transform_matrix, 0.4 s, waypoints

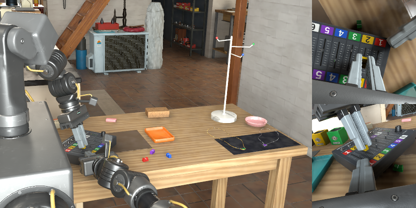R 278 416 910, -13 98 -15, 99 13 1, 0. L 273 485 922, 25 -21 -95, -67 -75 -1, 9. Camera 43 -731 1483, 36 88 -32, 93 -36 4
right matrix: -0.034 0.991 -0.126 0.278 0.149 0.130 0.980 0.416 0.988 0.015 -0.152 0.910; gripper: 0.000
left matrix: 0.704 -0.665 0.249 0.273 -0.632 -0.746 -0.208 0.485 0.324 -0.011 -0.946 0.922; gripper: 0.009

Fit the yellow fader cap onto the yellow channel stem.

right matrix: -0.036 0.991 -0.125 0.279 0.165 0.129 0.978 0.417 0.986 0.014 -0.168 0.905
left matrix: 0.705 -0.665 0.247 0.274 -0.632 -0.747 -0.207 0.486 0.323 -0.010 -0.946 0.909; gripper: 0.000
